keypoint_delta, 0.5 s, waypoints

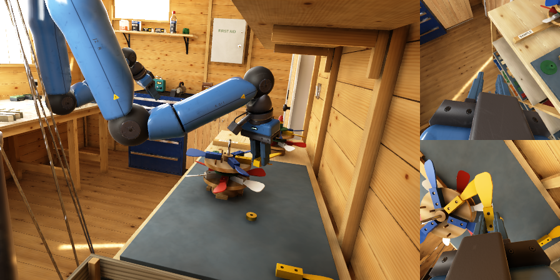R 164 255 740, 19 96 22, 74 1 -67, 19. L -245 177 1305, 42 73 54, 64 18 -74, 30. Base. Camera 432, 2 27 96, 100 -8 0

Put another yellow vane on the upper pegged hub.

R480480614472501491455500537 L500500500
